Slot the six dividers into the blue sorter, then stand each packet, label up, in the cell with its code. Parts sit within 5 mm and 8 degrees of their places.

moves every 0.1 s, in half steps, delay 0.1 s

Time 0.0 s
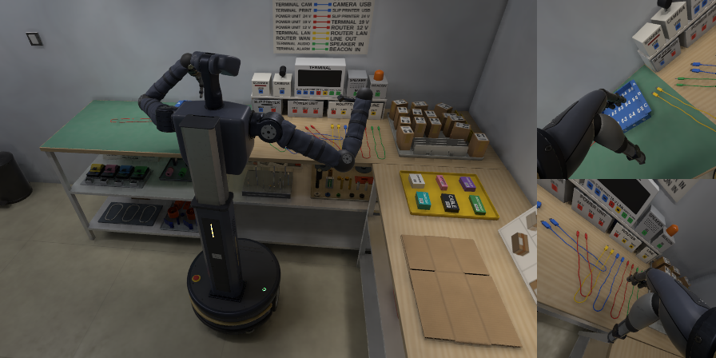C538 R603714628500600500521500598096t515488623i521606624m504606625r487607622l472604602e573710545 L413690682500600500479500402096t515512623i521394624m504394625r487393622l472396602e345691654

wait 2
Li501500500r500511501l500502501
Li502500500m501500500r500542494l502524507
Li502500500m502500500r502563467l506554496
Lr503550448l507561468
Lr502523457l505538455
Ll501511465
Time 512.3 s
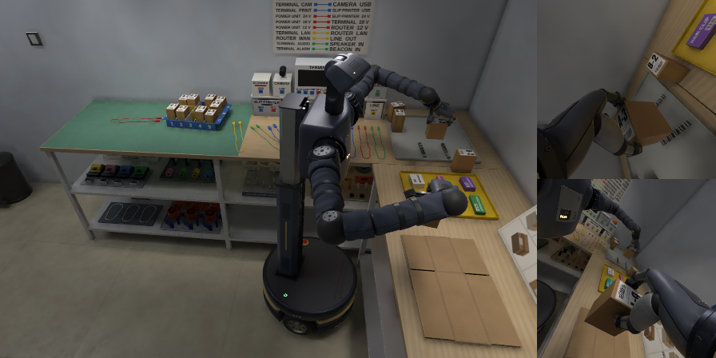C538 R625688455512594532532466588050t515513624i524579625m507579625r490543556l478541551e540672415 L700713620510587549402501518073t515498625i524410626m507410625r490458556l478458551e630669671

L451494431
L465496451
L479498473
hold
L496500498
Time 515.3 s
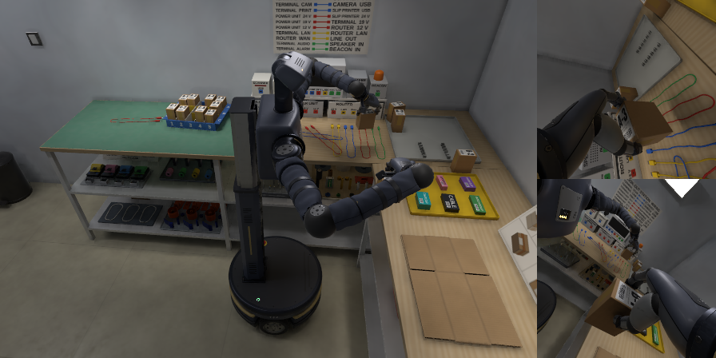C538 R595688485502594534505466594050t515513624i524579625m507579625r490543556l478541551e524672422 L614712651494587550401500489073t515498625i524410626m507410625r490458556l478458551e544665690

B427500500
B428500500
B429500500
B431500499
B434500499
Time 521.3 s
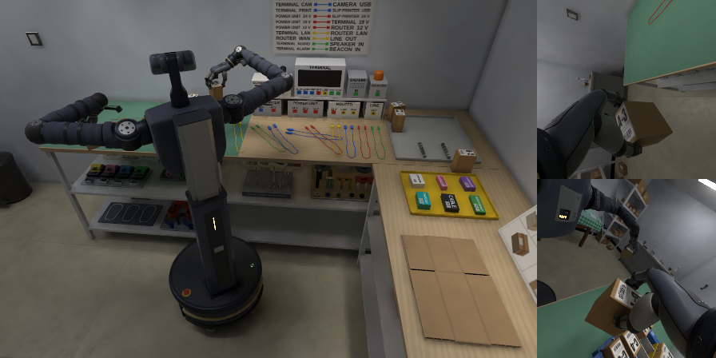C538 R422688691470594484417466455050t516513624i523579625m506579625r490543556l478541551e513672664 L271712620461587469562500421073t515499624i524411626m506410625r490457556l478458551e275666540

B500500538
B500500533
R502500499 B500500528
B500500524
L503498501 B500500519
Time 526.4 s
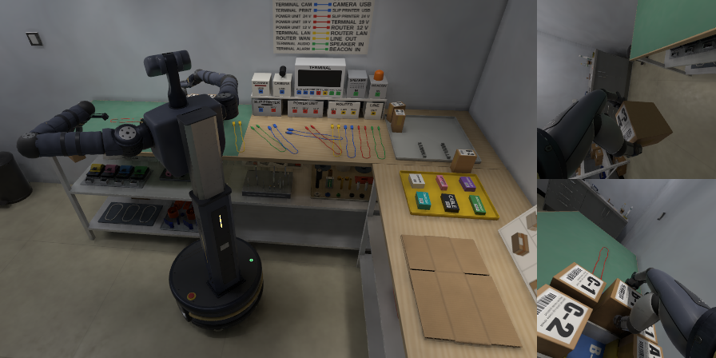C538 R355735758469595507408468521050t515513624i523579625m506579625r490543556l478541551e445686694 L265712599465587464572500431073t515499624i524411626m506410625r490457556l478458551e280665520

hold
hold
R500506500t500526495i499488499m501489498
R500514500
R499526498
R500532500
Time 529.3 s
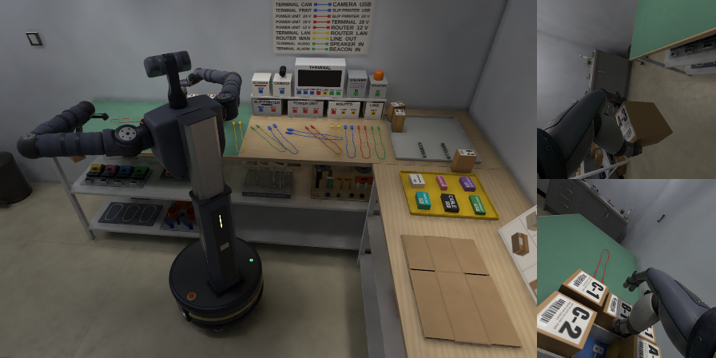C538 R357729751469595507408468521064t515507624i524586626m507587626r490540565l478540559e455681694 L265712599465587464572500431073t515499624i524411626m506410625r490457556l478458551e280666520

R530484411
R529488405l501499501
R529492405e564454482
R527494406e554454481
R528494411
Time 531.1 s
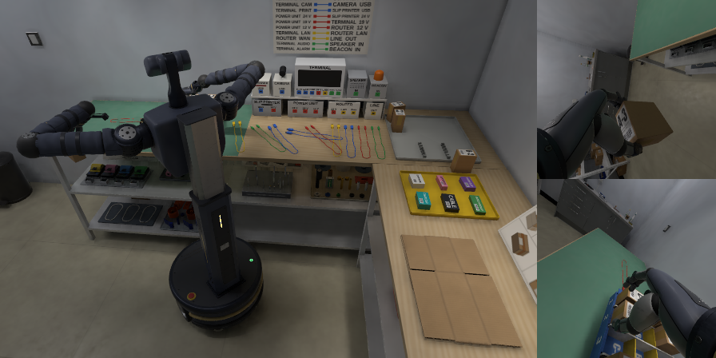C538 R370725712469595507407469521064t515507624i524586626m507587626r490540566l479539560e481666686 L265712599465587464572500431073t515499624i524410626m506410625r490457556l478458551e280665520

hold
Lt500473499
R500500500
L501498502 B500500499
B500500493
B500500484
R503500501 B500500474
R505500501 L502498503 B500500466
B500500458
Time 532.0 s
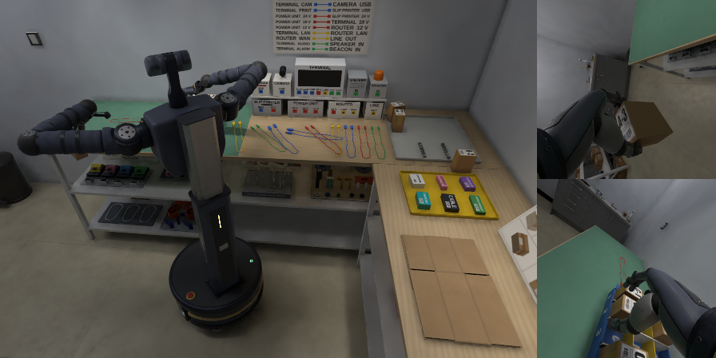C538 R378726715470595508409469526064t515507624i524586626m507587626r490540566l479539560e490666682 L267712607464587466569500427073t515499624i524411626m506410625r490457556l478458551e277665530

R503500501 B500500451
B500500444
L503500501 B500500437
B500500432
R503500501 B500500427
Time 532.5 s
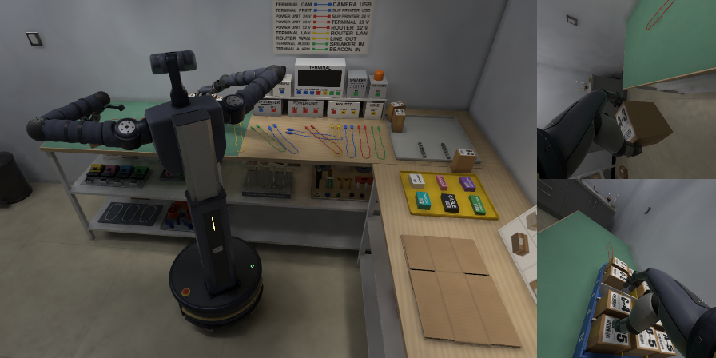C538 R409726719472595514416469544064t515507624i524586626m507587626r490540566l479539560e513666663 L279712636457587474553500415073t515499624i524411626m506410625r490457556l478458551e273665560

B500500423
L500498500 B500500420
B500500418
B500500416
B500500415
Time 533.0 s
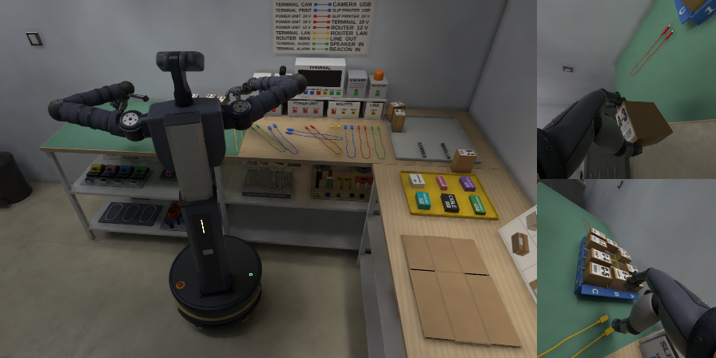C538 R454726714477595521432469567064t515507624i524586626m507587626r490540566l479539560e538666629 L305712672452587487526500403073t515499624i524410626m506410625r490457556l478458551e278665602

B500500415
R501498497 B500500417
B500500419
B500500422
R500500500 B500500426
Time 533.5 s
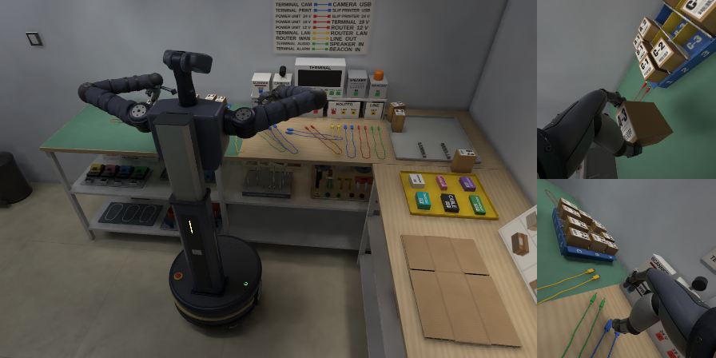C538 R498725694485595527456469584064t515507624i524586626m507587626r490540566l479539560e552666589 L343712700450586502495500400073t515499624i524410626m506410625r490457556l478458551e296665641

B500500431
B500500437
B500500443
B500500450
R498500501 B500500458
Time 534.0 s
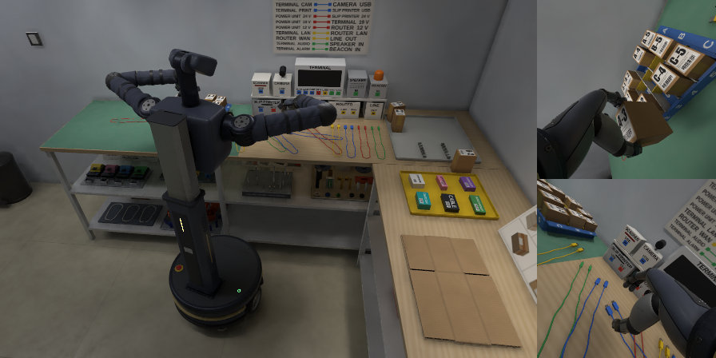C538 R526726671492595530477469592064t515507624i524586626m507587626r490540566l479539560e554666557 L377712713452586514472500404073t515499624i524410626m506410625r490457556l478458551e316665665

L497500499 B500500466
R497500502 B500500474
L497500499 B500500482
B500500491
R498498501 L497498499
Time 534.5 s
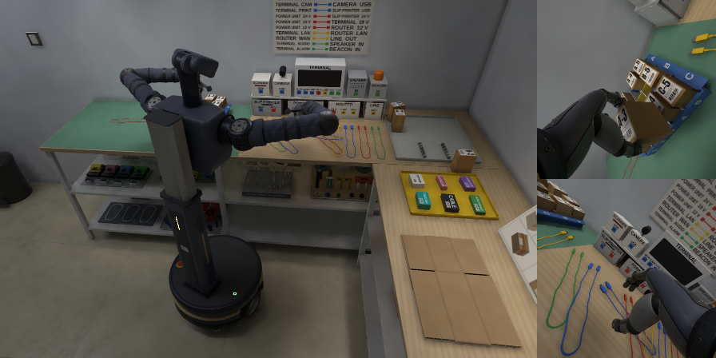C538 R536726659495595531486469594064t515507624i524586626m507587626r490540566l479539560e552666545 L392712715453586519462500407073t515499624i524410626m506410625r490457556l478458551e325665673

hold
hold
hold
hold
L499498514
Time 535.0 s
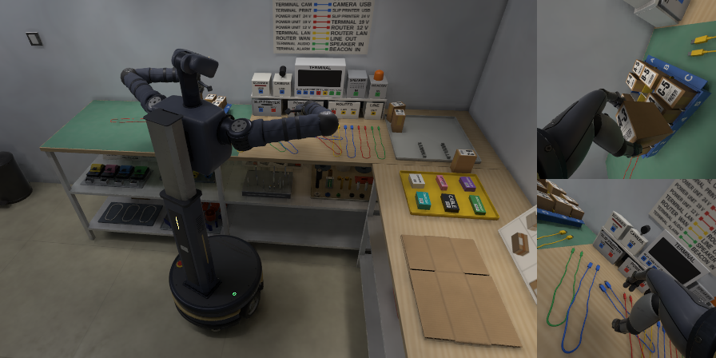C538 R536726659495595531486469594064t515507624i524586626m507587626r490540566l479539560e552666546 L392712715454587519462500407073t515499624i524410626m506410625r490457556l478458551e325665673

L498498532500498500500
L499498557500494500500
L499496575500494500500
L499496590500494500500
L497496595502492499500
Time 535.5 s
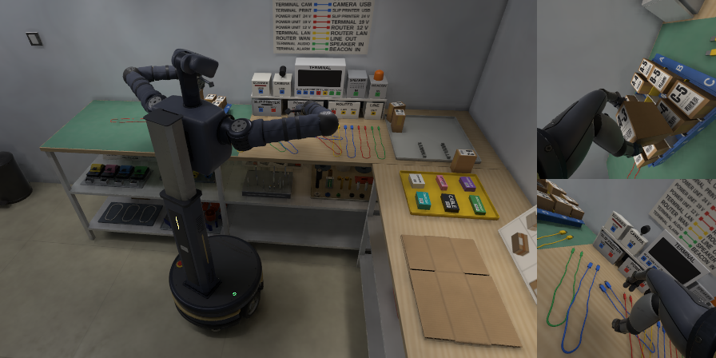C538 R536726659495595531486469594064t515507624i524586626m507587626r490540566l479539560e552666546 L391712731453587516466499406073t515499624i524410626m506410625r490457556l478458551e329664676

L497498598503492501500e540488523
L497500598503492501500e541484522
L498504597503494501500
L497508595500494500500
L498512593500494500500
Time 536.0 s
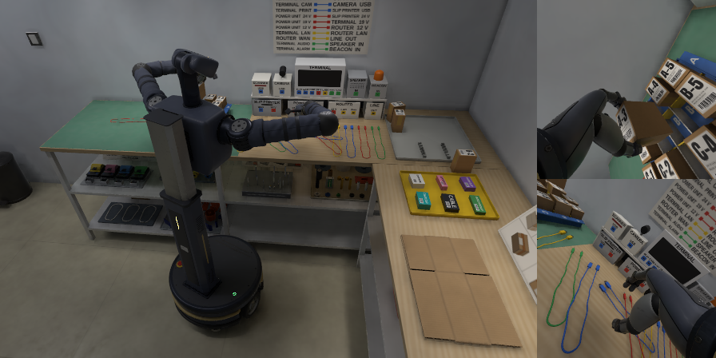C538 R536725659495595531486469594064t515507624i524586626m507587626r490540566l479539560e552666546 L390713757451586513473499404073t515499624i524410626m506410625r490457556l478458551e340662682

L498510585503494501500
L499508564503494501500
L500504542
L499502522
hold
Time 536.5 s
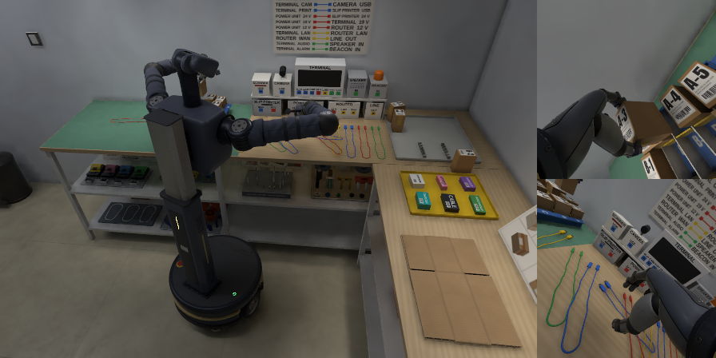C538 R536726659495595531486469594064t515507624i524586626m507587626r490540566l479539560e552666546 L390715772450586511477500403073t515499624i524410626m506410625r490457556l478458551e351664687

hold
L499498498502500499500
hold
hold
L503504501
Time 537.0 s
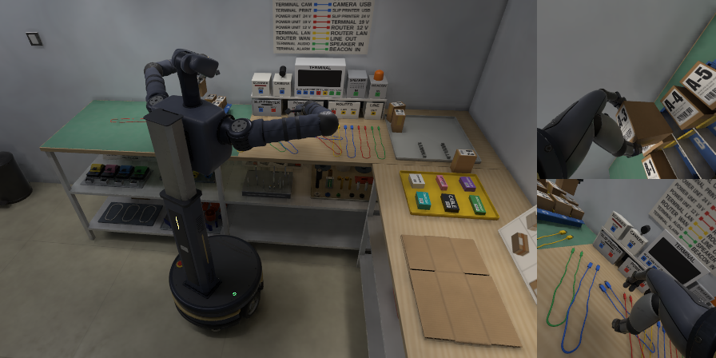C538 R536726659495595531486469594064t515507624i524586626m507587626r490540566l479539560e552666546 L390715772451586512477500403073t515499624i524410626m506410625r490457556l478458551e350664686

L501512502
L501528502501500502500
L501544502
L500556500e508514505
L498556501
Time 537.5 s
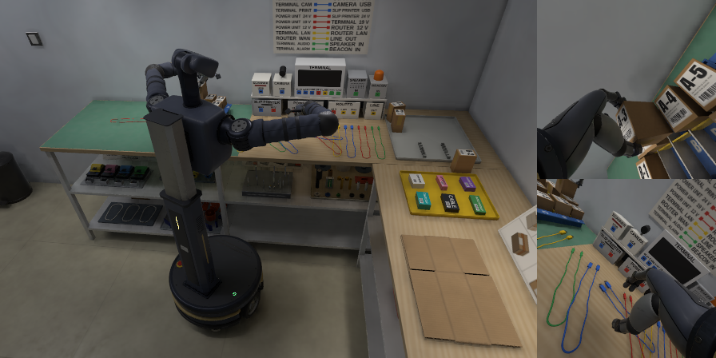C538 R536726659495595531486469594064t515507624i524586626m507587626r490540566l479539560e552666546 L390724773450586512477501403073t515499624i524410626m506410625r490457556l478458551e352667687

L500546500
L501536497
L500526496
L500520496
L498516497
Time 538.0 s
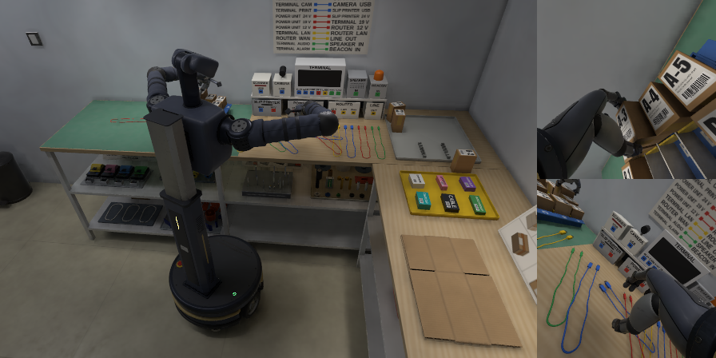C538 R536725659495595531486469594064t515507624i524586626m507587626r490540566l479539560e552666546 L390733772450586512477501403073t515499624i524410626m506410625r490457556l478458551e352671688

L499516498
L499512498
L502508499
hold
hold
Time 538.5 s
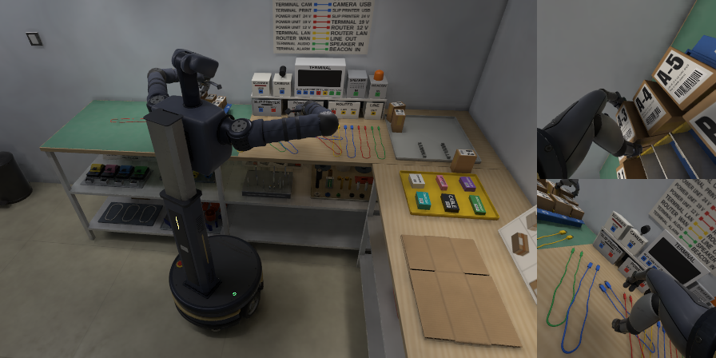C538 R536726659495595531486469594064t515507624i524586626m507587626r490540566l479539560e552666546 L390736772450586512477501403073t515499624i524410626m506410625r490457556l478458551e353672688

hold
hold
L500506500
L500514500
L500526500
L500534500
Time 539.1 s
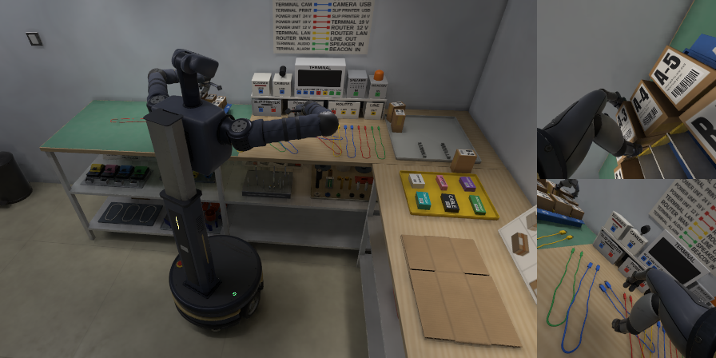C538 R536726659495595531486469594064t515507624i524586626m507587626r490540566l479539560e552666546 L390739772450586512477501403073t515499624i524410626m506410625r490457556l478458551e353673688

L500534500
L500526500
L500516500
L500508500
L499504498
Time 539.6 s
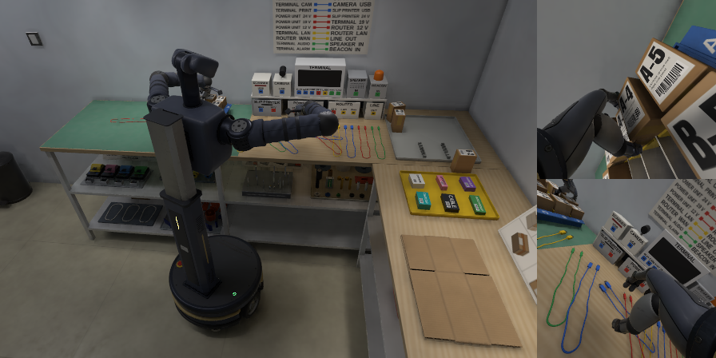C538 R536726659495595531486469594064t515507624i524586626m507587626r490540566l479539560e552666546 L390746772450586512477501403073t515499624i524410626m506410625r490457556l478458551e354676689

hold
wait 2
Lt501486500i500507500m500507499
Lt501500500i500501500m500501500
Lt500502500i500499500m500499500
Lt500502500i500497500m500497500
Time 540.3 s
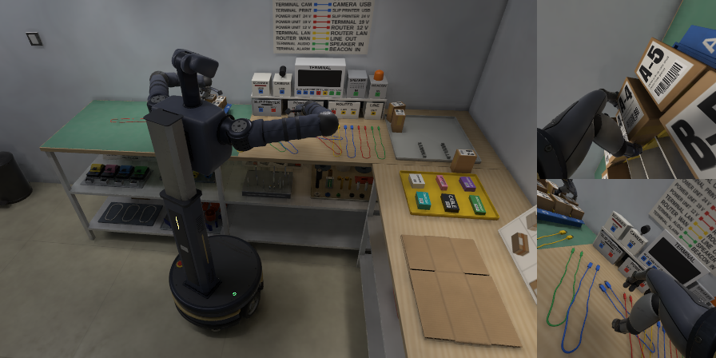C538 R536726659495595531486469594064t515507624i524586626m507587626r490540566l479539560e552666546 L390746772450586512477501403076t515501624i524409625m506409625r490457556l478458551e354676689

Lt500502500i500496500m500496500
Lt500503500i500495500m500494500r500501502l500501501
Li500495500r500503503l501502505
Lt500501500r500501505l500501503
Li500498500r500501503l501502505
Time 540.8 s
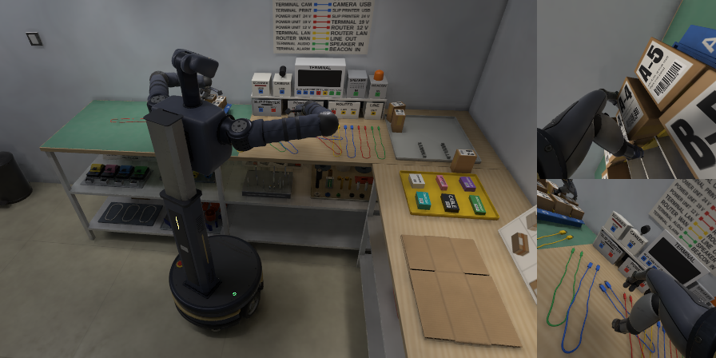C538 R536726659495595531486469594064t515507624i524586626m507587626r490540566l479539560e552666546 L390746772450586512477501403088t515505624i524401625m506403626r490459559l478460554e354676689

Lt500499500r500500502l501501504
L500496500r500501505e502490499
L500488500i500501501
L501470495i500502501r500501503l500500502
L502450487i500502500r500500502
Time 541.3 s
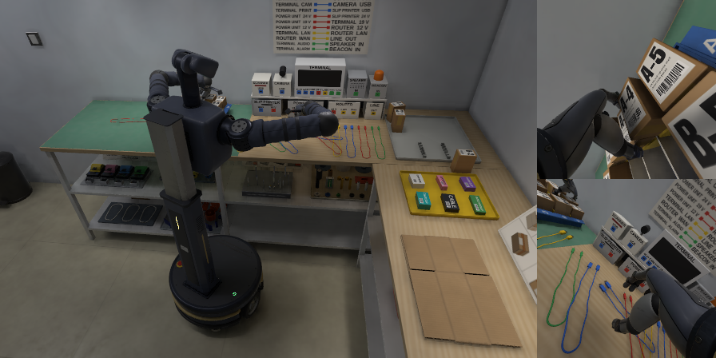C538 R536726659495595531486469594064t515507624i524586626m507587626r490540566l479539560e552666546 L390743772450586512477501403087t515504624i524401626m506402626r490460565l479461559e354674688

L503440470
L506442445500502500500
L508454420499504498500
L510466405499504498500e449478477
L509478396
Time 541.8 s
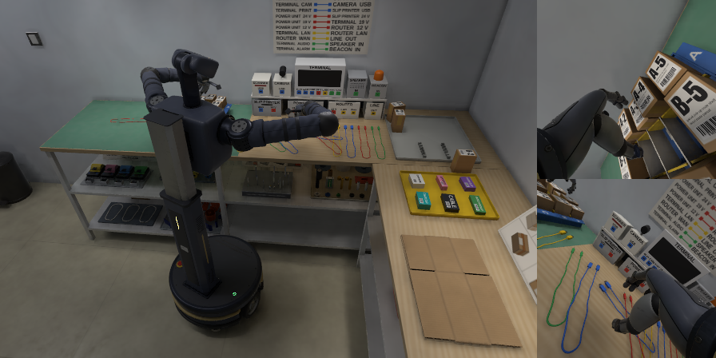C538 R536725659495595531486469594064t515507624i524586626m507587626r490540566l479539560e552666546 L392730756451586514475501403086t515504624i524403625m506402626r490460566l478461560e342668684

L512484392498504501500
L512488389
L512490389497504499500
L512492392497504499500
L510492398e486494492
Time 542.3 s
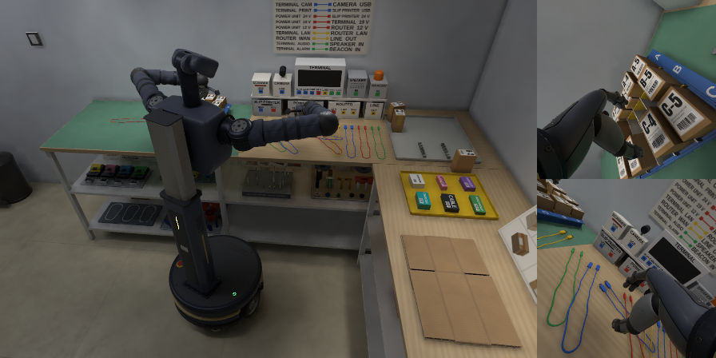C538 R536726659495595531486469594064t515507624i524586626m507587626r490540566l479539560e552666546 L395726727452586516471501404086t515504624i524402625m506402626r490460566l478461560e333668679

L509494415498502501500e495488496
L507496439e497494499
L504498465e498500501
L501500486497500499500e497498499
hold
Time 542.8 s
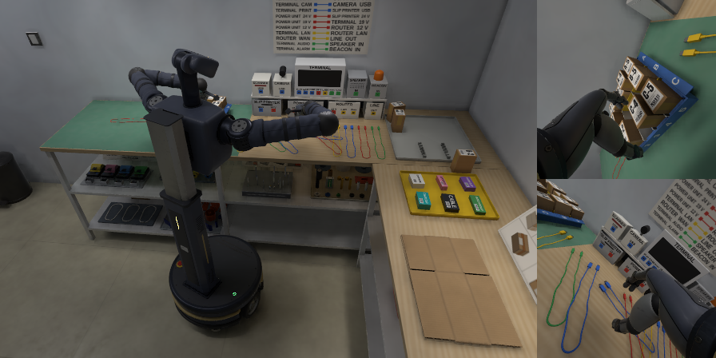C538 R536725659495595531486469594064t515507624i524586626m507587626r490540566l479539560e552666546 L396725713453587516469501405086t515504624i524402625m506402626r490460566l478461560e332667678

L500500500498500501500
hold
hold
B500500497
B500500491
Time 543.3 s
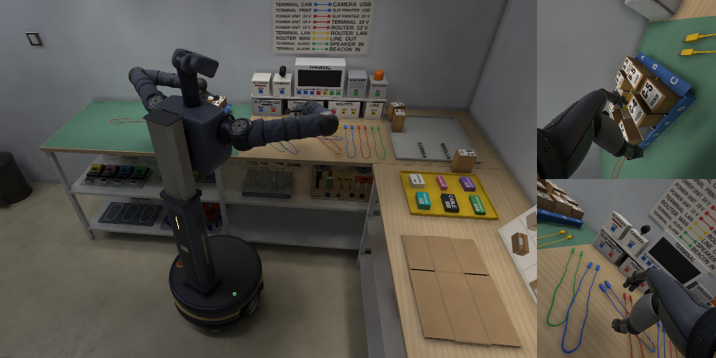C538 R536726659495595531486469594064t515507624i524586626m507587626r490540566l479539560e552666545 L397725713452587515469500405086t515504624i524402625m506402626r490460566l478461560e333666679

B500500482
B500500473
R503500498 L503500498 B500500464
B500500455
R501500497 B500500447
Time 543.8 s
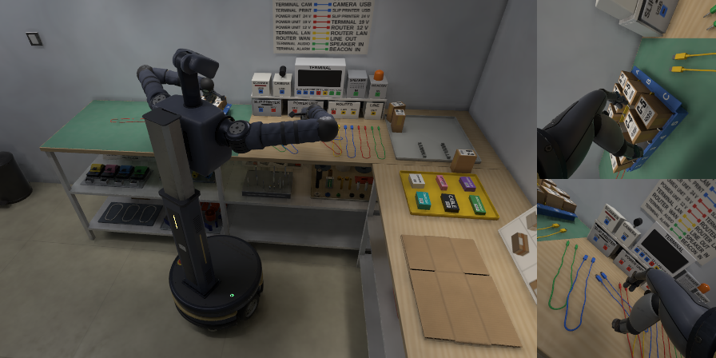C538 R546725645498595531497469595064t515507624i524586626m507587626r490540566l479539560e550666530 L413725714454587520459500409086t515504624i524402625m506402626r490460566l478461560e346666687

B500500440
R501500497 L502498499 B500500434
B500500429
B500500424
L502500499 B500500421
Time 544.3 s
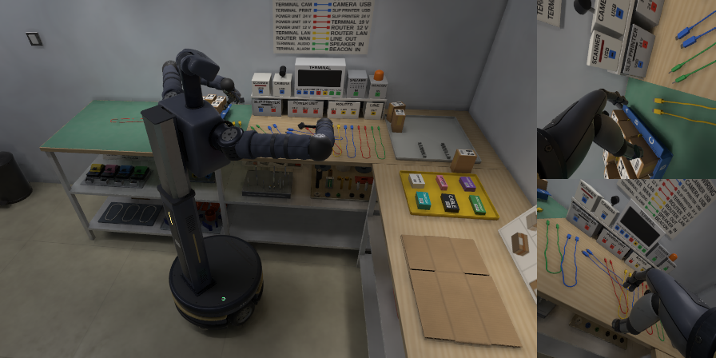C538 R562726610506595531520469593064t515507624i524586626m507587626r490540566l479539560e537666498 L450725710461587531438500422086t515504624i524402625m506402626r490460566l478461560e378666700

B500500418
B500500417
R499500498 B500500416
B500500417
B500500419
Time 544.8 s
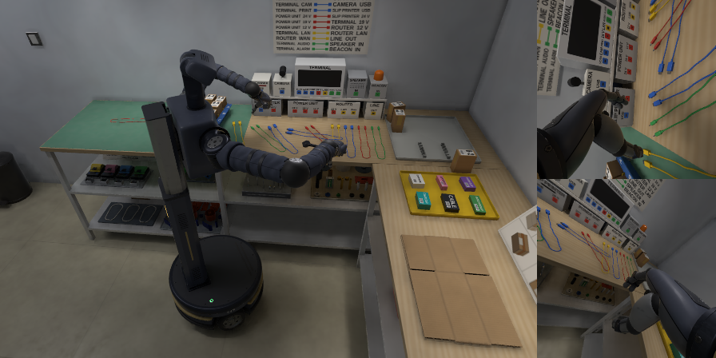C538 R569726563515595527547469582064t515507624i524586626m507587626r490540566l479539560e511666463 L493725692472586542417500444086t515504624i524402625m506402626r490460566l478461560e421666704

B500500422
B500500426
B500500432
L498500501 B500500438
R499498503 B500500444
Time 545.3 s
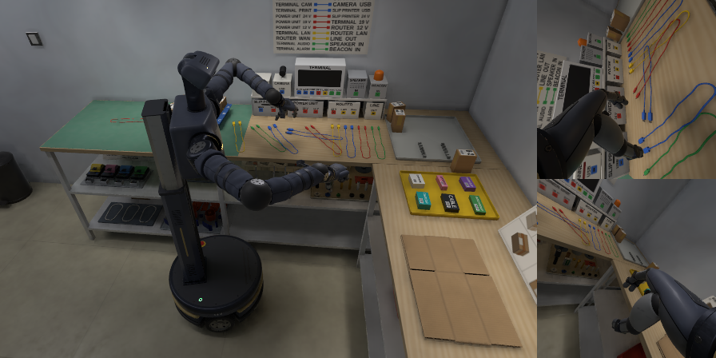C538 R563726522522595523567469567064t515507624i524586626m507587626r490540566l479539560e481666441 L523725666484586548405500468086t515504624i524402625m506402626r490460566l478461560e458666697

B500500452
L499500503 B500500460
R501500502 B500500469
L499500503 B500500478
B500500487
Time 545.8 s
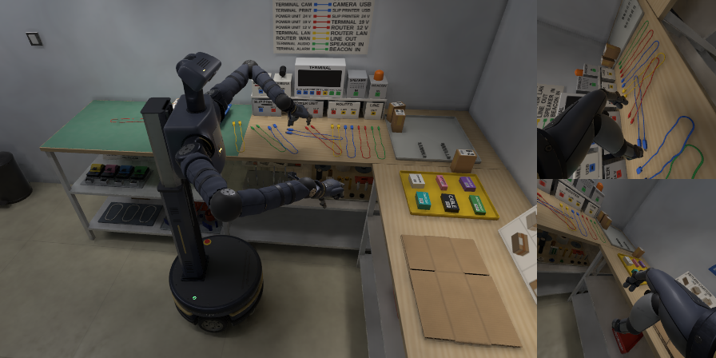C538 R556726502525595519576469557064t515507624i524586626m507587626r490540566l479539560e464666433 L536725650490586549402500481086t515504624i524402625m506402626r490460566l478461560e475666690

R500500504 L498500504 B501500495
B506500500
R501500502 B514500501
B523500501
B531500501
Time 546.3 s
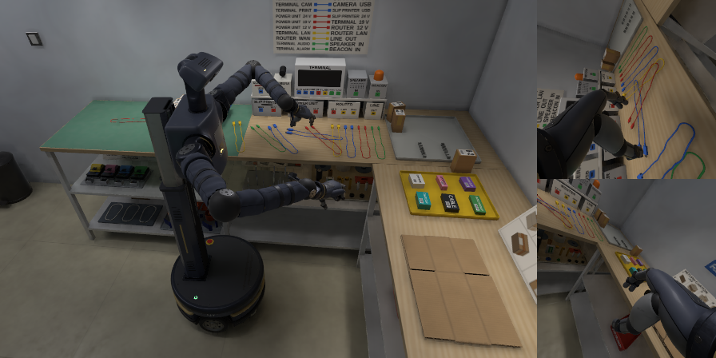C538 R560725501525595519576468557064t515507624i524586626m507587626r490540566l479539560e468666433 L542725650491587549402500482086t515504624i524402625m506402626r490460566l478461560e481667689

B539500500
B546500500
B553500500
B558500500
B563500500
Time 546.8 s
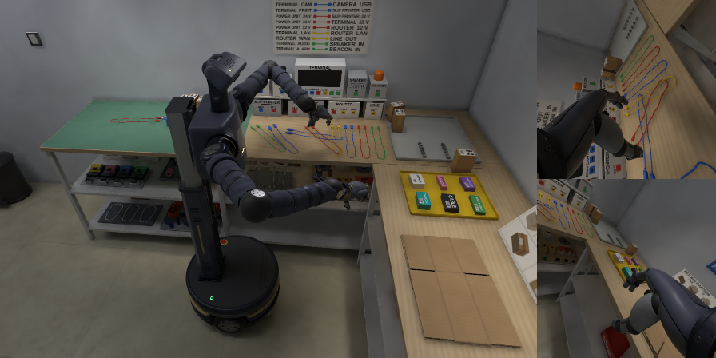C538 R585725499525595519576469557064t515507624i524586626m507587626r490540566l479539560e494666431 L567725648491587549402500482086t515504624i524402625m506402626r490460566l478461560e507667688

B567500500
B570500500
B571500500
B572500500
B572500500
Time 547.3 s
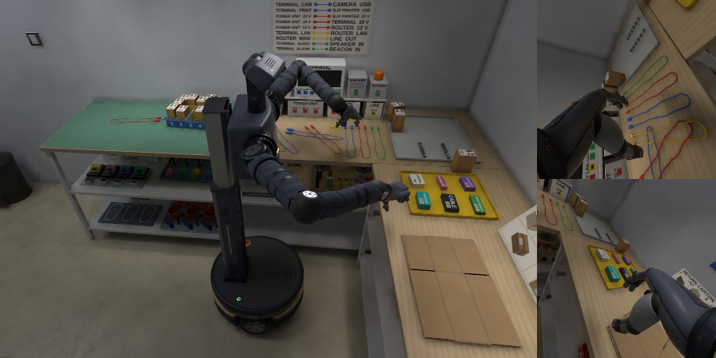C538 R623726497525595519576469557064t515507624i524586626m507587626r490540566l479539560e531666429 L604725645491587549402500482086t515504624i524402625m506402626r490460566l478461560e544667685

B571500500
B568500500
B565500500
B561500500
L497498499 B555500500
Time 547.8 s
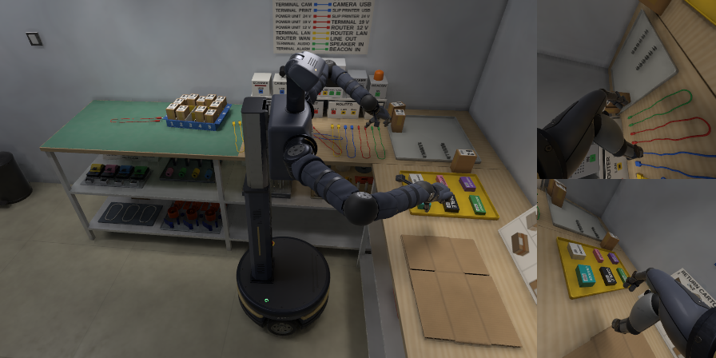C538 R658726494525595519576469557064t515507624i524586626m507587626r490540566l479539560e566666426 L640726643491586549402500482086t515504624i524402625m506402626r490460566l478461560e579667683

B549500499
B542500499
B535500500
B527500500
R496496500 B519500500
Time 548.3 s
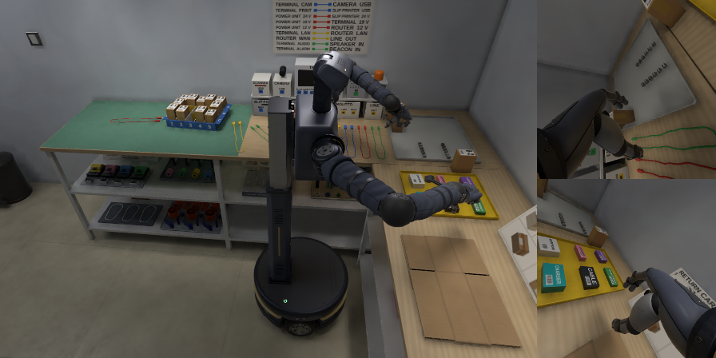C538 R680726493525595519576469556064t515507624i524586626m507587626r490540566l479539560e587666425 L661726641491586549402500482086t515504624i524402625m506402626r490460566l478461560e600667681

B510500500
hold
hold
hold
hold
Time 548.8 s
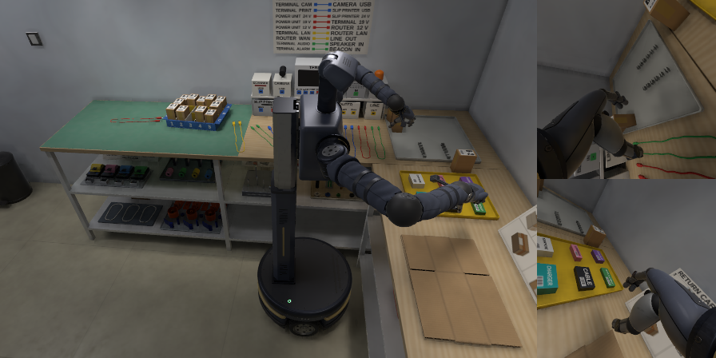C538 R681725493525595519576469556064t515507624i524586626m507587626r490540566l479539560e590666424 L663725641491587549402500482086t515504624i524402625m506402626r490460566l478461560e603667681

hold
hold
hold
hold
L505500516t500501501i500499500m500499500
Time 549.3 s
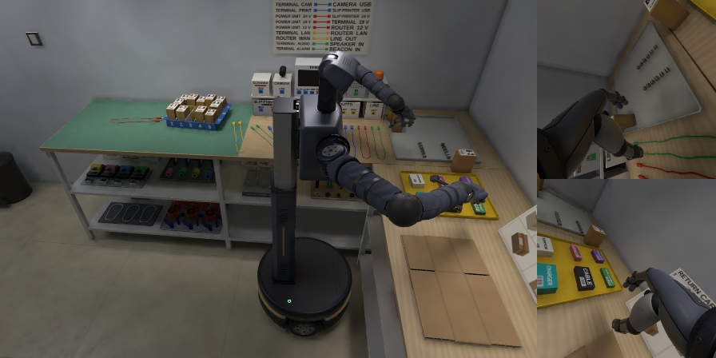C538 R682725493525595519576469556064t515507624i524586626m507587626r490540566l479539560e589666424 L663725641491587549402500482086t515504624i524402625m506402626r490460566l478461560e603667681

L512500535
L519500561
L523498584
L528498600500498500500
L531498605
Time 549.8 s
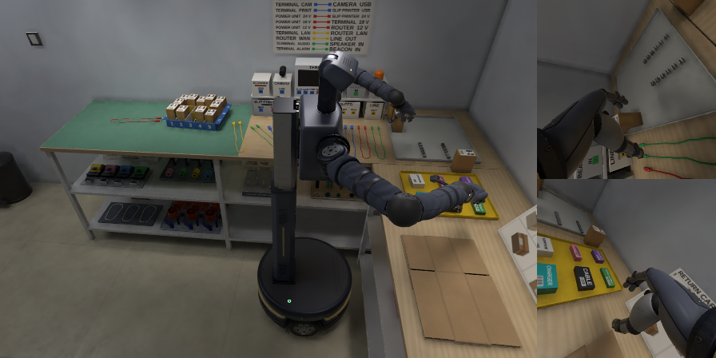C538 R682725493525595519576469556064t515507624i524586626m507587626r490540566l479539560e589666424 L669725659490587549402500481088t514505625i524401625m506402626r490460566l478461560e592670687

L531500605
L531500605
L531500605
L531498605499498498500e483500503
L531498605
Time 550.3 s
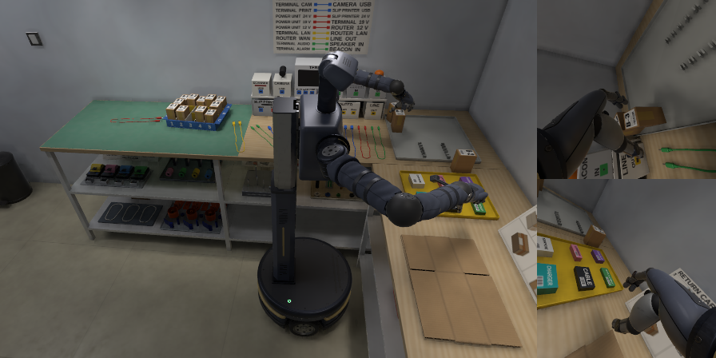C538 R682725493525595519576469556064t515507624i524586626m507587626r490540566l479539560e589666424 L677725687489587549402499480088t514505625i524401625m506402626r490460566l478461560e584673690

L533498604
L531500605
L531500605502500499500
L531498601502498499500
L530498592
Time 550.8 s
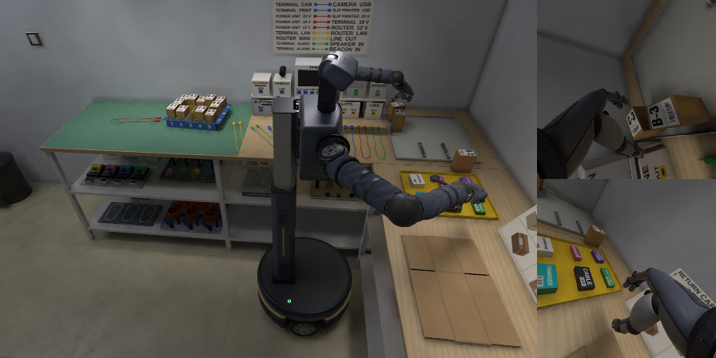C538 R682725493525595519576469556064t515507624i524586626m507587626r490540566l479539560e589666424 L685725715489587549402499479088t514505625i524401625m506402626r490460566l478461560e587673689

L523498568e529490490
L515500544
L508496521
hold
hold
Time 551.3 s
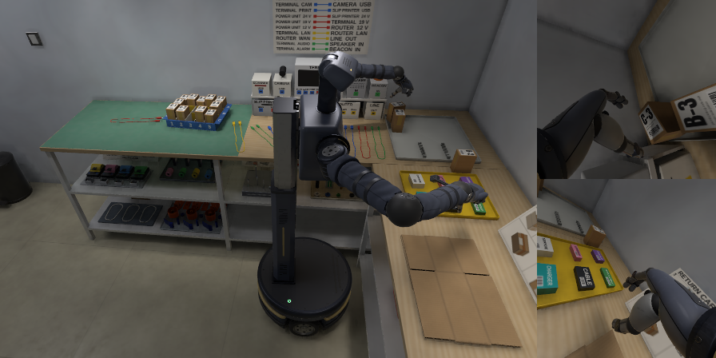C538 R682725493525595519576469556064t515507624i524586626m507587626r490540566l479539560e589666424 L689725726489587549402500479088t514505625i524401625m506402626r490460566l478461560e592672687

hold
hold
L500512500
L499526498
L499542498
L499552498
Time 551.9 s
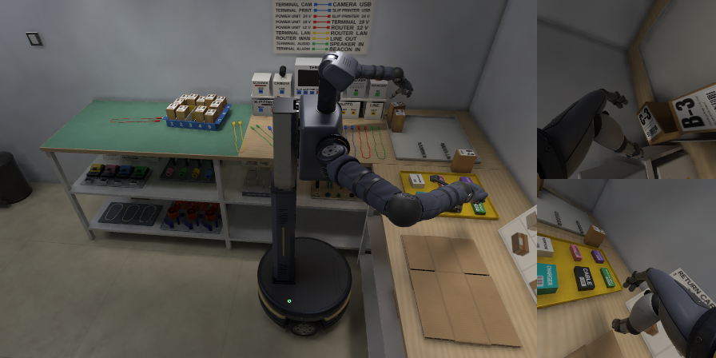C538 R682725493525595519576469556064t515507624i524586626m507587626r490540566l479539560e589666424 L689728726489587549402500479088t514505625i524401625m506402626r490460566l478461560e592673687

L498554501
L498550501
L499540498
L499532498
L500520500
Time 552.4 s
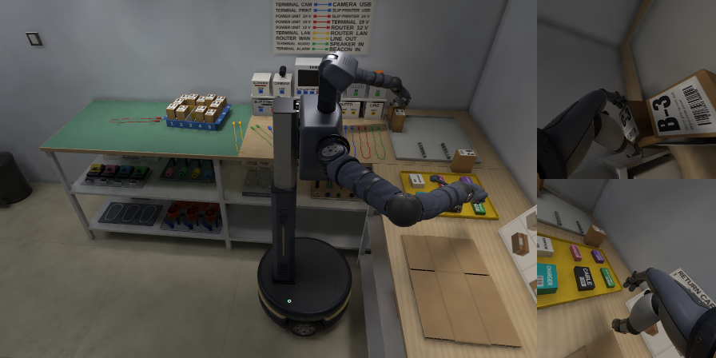C538 R682725493525595519576469556064t515507624i524586626m507587626r490540566l479539560e589666424 L688741725489587549402500479088t514505625i524401625m506402626r490460566l478461560e594676686

L500512500
hold
Lt501500499
L500500500499500498500
hold
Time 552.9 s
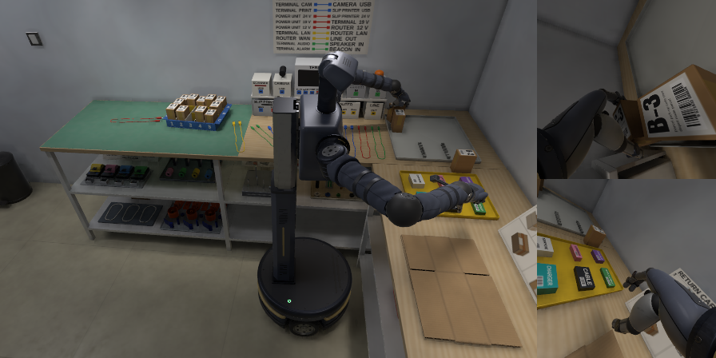C538 R682725493525595519576469556064t515507624i524586626m507587626r490540566l479539560e589666424 L688743725489587549402500479088t515504625i524401625m506402626r490460566l478461560e594676686

Lt500501500
Lt500495500i500504500m500504500
Lt500493500i500505500
Lt500494500i500505500m500505500
Lt500494500i500505500m500505500
Lt500499500i501500500m500505500
